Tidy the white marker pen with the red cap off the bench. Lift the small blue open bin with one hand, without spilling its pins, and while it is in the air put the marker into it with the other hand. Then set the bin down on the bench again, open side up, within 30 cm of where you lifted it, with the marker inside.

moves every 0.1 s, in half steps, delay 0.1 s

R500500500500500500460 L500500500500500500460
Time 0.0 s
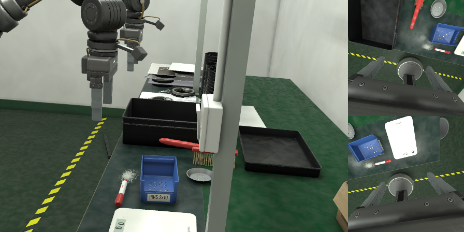C519 R462578468500600500496500400110e406501440 L469577583500600500496500400110e414501614

R501508504500494500460 L501506494499506498460
R503522513502484499460 L506518485496514495460
R506546526503468498460 L512538470493528491460
R510570538503452495462 L518556455486544486464
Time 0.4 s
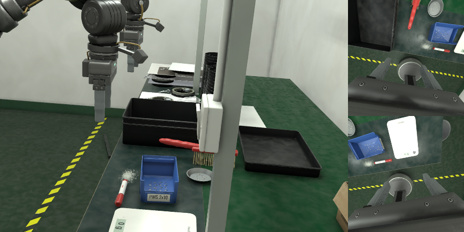C519 R462581469501600501504501400081e406502440 L470580581502600499489499401071e415502615

R512588544505442493500 L521570443483556483500
R513592548506438495500 L522572438482558481500
R512594550506436495500 L523574436483560478500e522548515
R512594550505436493500 L521574437481560479500e523550512
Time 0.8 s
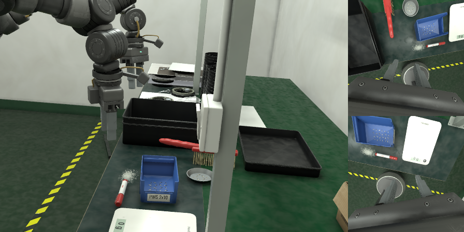C519 R465599479503600505544503410050e412511440 L474594569511598485452492412042e419510620

R510594551507438492500e534562514 L520574438482560481500
R511594552506438495500 L518574437482558481500
R512594550506440495500 L520574435484556480500
R512594550505442493500e531572526 L520574435482554481500
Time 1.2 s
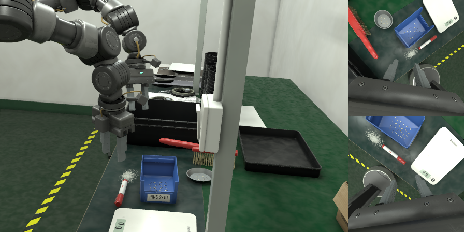C519 R467618489503599510578504438050e419523444 L478609557514594468420492440042e424521621

R510592548505446493500 L520574438483552483500
R510592548505450493500 L518574439486550483500
R510590548505452493500e521574539 L517572441486546483500
R509586547505454496500e518574542 L515568445488542484500
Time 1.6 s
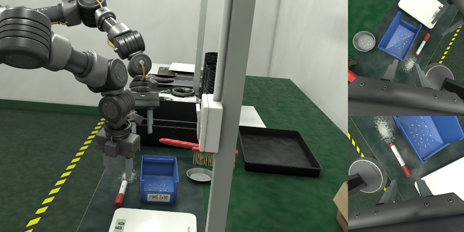C519 R469638499502599515596502472050e425537451 L482624544510588454404498474042e429535616

R509568537503464498500e513562536 L511554456490534488500e513564469
R504546525502474496500e506548523 L508536468493524491500
R501524514502486496500e502528509 L505520483495514494500
Re500514500
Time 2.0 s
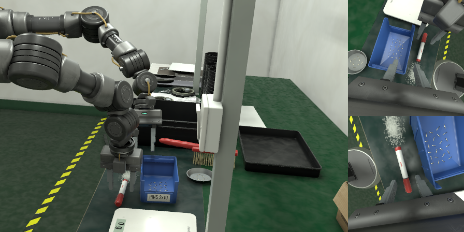C519 R471650506500599517600500495050e428550459 L484634536506584447400504495042e432547609

R500500500
hold
hold
R498504501 L499510496
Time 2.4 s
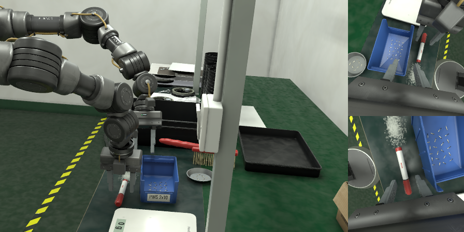C519 R471651506501598518600500496050e428552458 L484635535506584446400505497042e433548608

R496510501 L497522493
R496516501 L496536488500500503500
R497522500 L498544488
R500524500 L500546487500500500500
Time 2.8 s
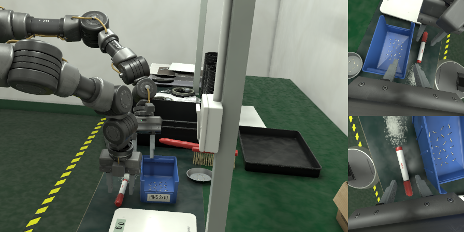C519 R470653506501598518600500496050e428553458 L484640534505584446400504496042e433551607

R500522500 L502540490
R500514503 L501528494
R498508501 L498518497
R498504501 L499508498
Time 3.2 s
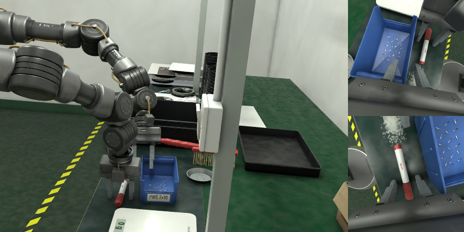C519 R470657506501598518600500496050e428556459 L484647532505584446400504496042e433558604

hold
R500500500
R500500500498500501460 L500500500500500500460
R500500500498500501460 L500500500500500500460
R500500500500500500460 L500500500500500500460
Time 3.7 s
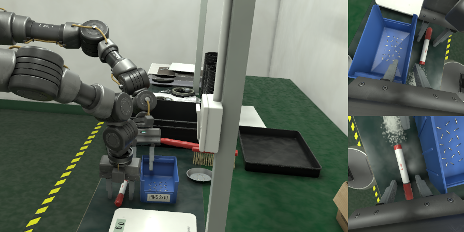C519 R470658506501599517600500496050e428557460 L484648532506584446400504496042e433558603

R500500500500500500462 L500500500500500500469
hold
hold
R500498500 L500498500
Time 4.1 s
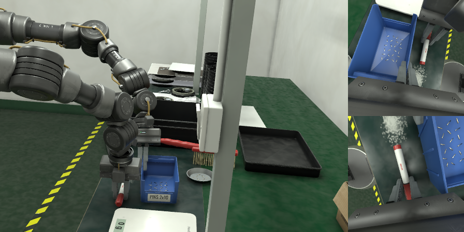C519 R470658506501599517600500496019e428557460 L484648532505584446400504496003e433559603

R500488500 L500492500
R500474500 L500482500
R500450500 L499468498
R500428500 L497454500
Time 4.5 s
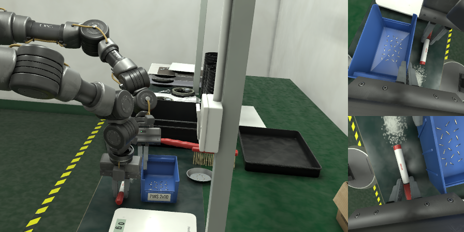C519 R470655506501599517600500496019e428555460 L484647532505584446400504496003e433558603

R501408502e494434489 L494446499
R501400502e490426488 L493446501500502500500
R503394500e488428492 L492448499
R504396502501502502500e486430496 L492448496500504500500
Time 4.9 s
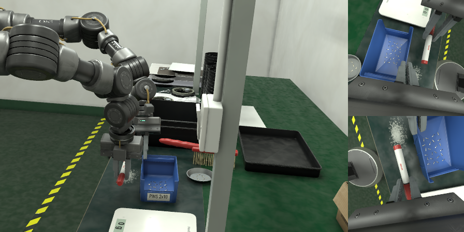C519 R471638507501599517600500496019e427543457 L483637532505584446400504497005e433551606

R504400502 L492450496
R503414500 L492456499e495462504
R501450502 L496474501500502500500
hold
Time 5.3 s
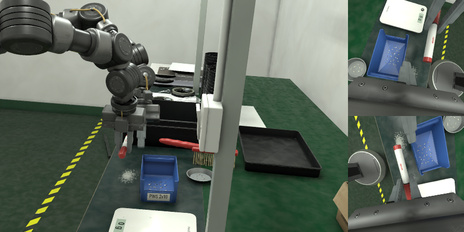C519 R471618507501598518600500495019e424530457 L481627531505584446400504498000e432543608

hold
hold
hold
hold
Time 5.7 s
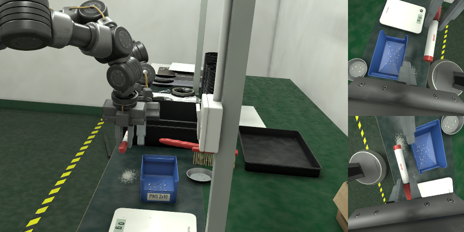C519 R472616507500598518600501495019e424529457 L481626531504584446400504499000e432542608

L500502500497500500540
L503508498494500499540
R500500500 L507516497490498500540
L509524495487498500538
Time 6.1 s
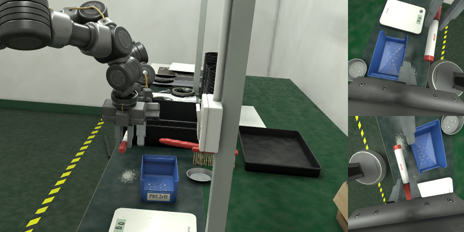C519 R471616507501598518600500495019e424529457 L481627531504583445400505499004e432543608

L507534492487498500500
L506542488489498499500
L503550488
L502554486
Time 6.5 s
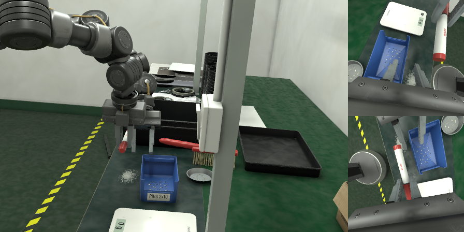C519 R471616507501598517600500495019e424529457 L483633529505578438400504497042e433552610

L500552487
L501548489
L501536492
L501524494
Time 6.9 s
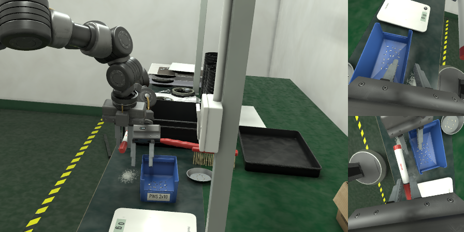C519 R471616507500598518600500495019e424529457 L484644527505578437400505497042e433560606

L499510498
hold
hold
L500500500500500500460
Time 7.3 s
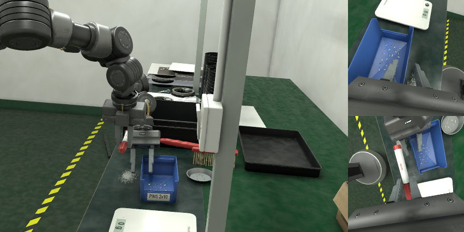C519 R471616507500598518600500495019e424529457 L483647526505578437400505497042e433563605

L500500500500500500460
L500500500500500500460
L500498500500500500471
hold
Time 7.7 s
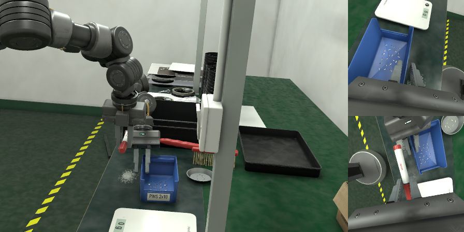C519 R471616507500598518600500495019e424529457 L483647526505578437400505497014e433563605

hold
hold
R500498500 L500494500
R500496500 L500486500
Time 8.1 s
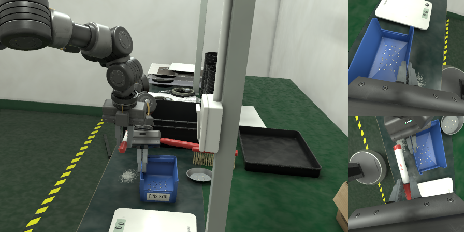C519 R471616507500598518600500495019e424529457 L483647526505578437400504497003e433563605

R500494500 L500472500
R498492501 L498460501
R498490501 L497444500e500456513
R497488500e498494501 L493432501500502500500e500446513
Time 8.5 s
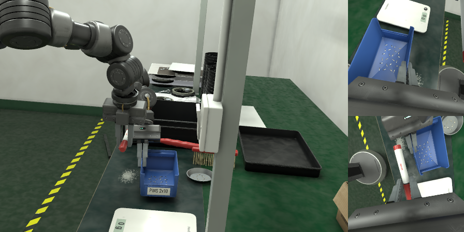C519 R472615507500598518600500495019e423528457 L483641526505578437400504497003e433559606

R499488498 L487426500500504500500e497442515
R499488498 L484426500499506498500
R500490500 L488442502
L493460501500504500500
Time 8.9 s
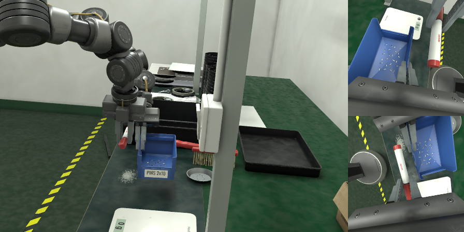C519 R471613507501598518600500495019e423527457 L481627526504578437400505499003e432548609

R498498501 L496480501
hold
hold
R500498500
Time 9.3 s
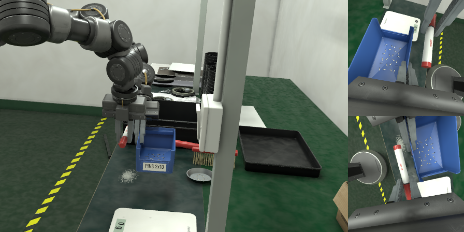C519 R471612507500598518600500495019e423526457 L480623526503578437400504501003e432545610

hold
R504492502500502500500 L490500500499502498500
R509480505500504500500 L474498500499508498500
R523472512499510498500 L456498502499514498500
R537472521499514498500 L438496503500520500500
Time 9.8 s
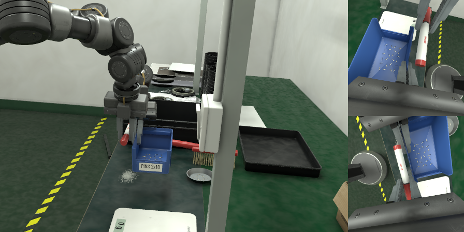C519 R473610507501598518600501493019e423526458 L477623526501578437400505504003e432544611

R538494531497514500500 L441498503500518500500
R527526540 L466498502
R513552538499504498500 L490500500500504500500
R505564529
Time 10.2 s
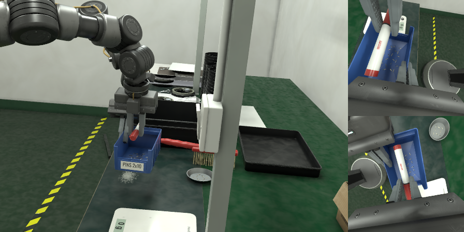C519 R479611514502599516599500485019e424528469 L468623527495578437401505514003e431543615

R502566516
R499564506
R500556503
R500548500
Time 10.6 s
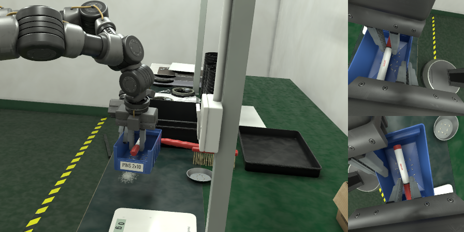C519 R480625517503599516599500485019e426537473 L468623527494578437401504514003e431543615

R500538500
R499524498
R499514498500500500514
hold
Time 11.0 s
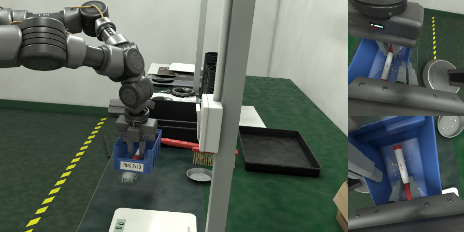C519 R480632517503599516599500485019e427543473 L468623527494578437401504514003e431543615

hold
hold
hold
hold
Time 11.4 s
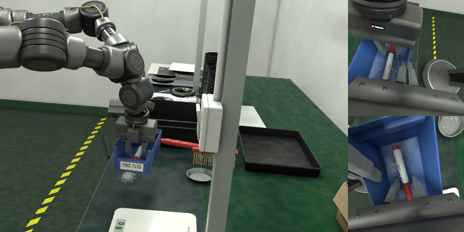C519 R480632517503599516599500485033e427543473 L468623527494578437401504514003e431543615

hold
hold
R498482501
R498462501e496470501 L500502500
R500436500e492452499 L500506500
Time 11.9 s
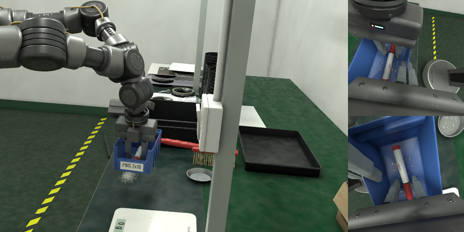C519 R480631517503599516599500485033e427543473 L468623527494578437401504514003e431543615

R499422496e489444496 L503512500499498498500
R498416484 L520526499499492498500
R495424471 L538542500499486498500
R494446461 L550554498500482500500e507542477
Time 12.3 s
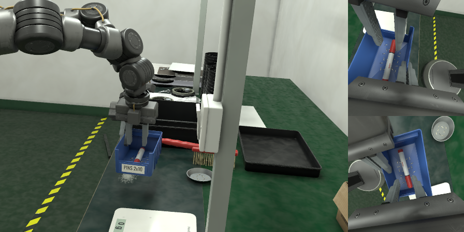C519 R480616516503599516599499485033e425532471 L470626527496578437401505512003e431545614

R495466458 L554556498500480500500e506544472
R497480464 L546554497499484498500
R496486473 L534550498499488498500
R498488481 L523544500
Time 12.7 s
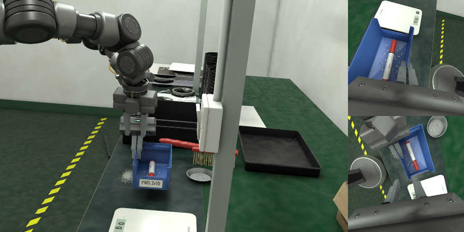C519 R479608508503599516599500485033e423526464 L480638526503577437400504500003e433555609

R497492487 L516540500
R498496491 L508530501
R498498494 L504520499500498500527
hold
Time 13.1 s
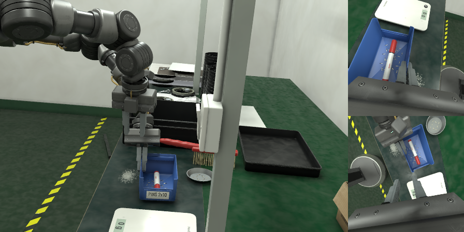C519 R478606505503599516599500485033e423525462 L483646526505577437400504498003e433562605

hold
hold
hold
hold
